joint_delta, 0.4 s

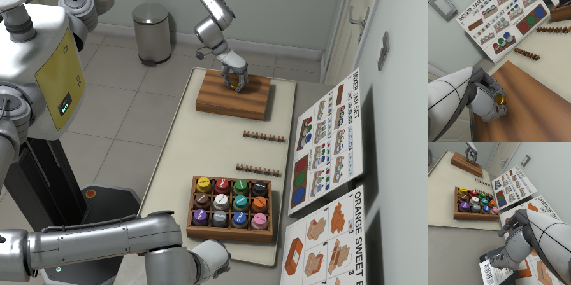R joints 74 90 -75 98 124 -53 -41, 614 -442 194, -1 0 -100, 57 82 -1, 32, tips 13 17 134, 16 84 135, 7 47 80, -11 44 72. L joints 81 84 -101 109 -119 31 -128, 578 337 65, 1 -1 -100, -98 20 -1, 12, tips 16 -35 134, 26 -65 135, 7 -61 135, -11 -43 68. Torso joints 743. Base. Camera 694 -827 1099, -11 64 -76, 99 16 0

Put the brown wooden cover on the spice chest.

R499500500499501500499499t500500500i500500500m500500499r500500500 L551491521533531568517488t501481493i498511496m499510495r500499495 B500500500
